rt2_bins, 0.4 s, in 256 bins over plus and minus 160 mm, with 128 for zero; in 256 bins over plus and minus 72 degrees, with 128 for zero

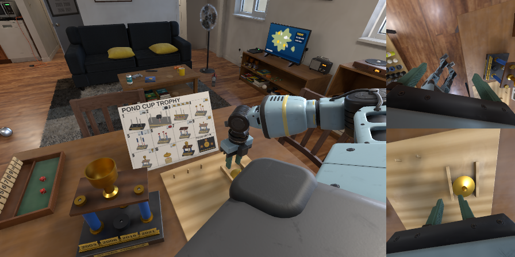R 364 -534 868, -1 0 -100, -29 -96 0, 35. L 298 261 1200, 0 1 -100, 64 -77 -1, 110. Base. Head -46 37. Camera 123 -63 1415, 56 -57 -60, -72 -70 0

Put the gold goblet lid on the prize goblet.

0 117 99 106 128 128 126 173 128 128 128 128 128 128 0 128 128 128 128 128
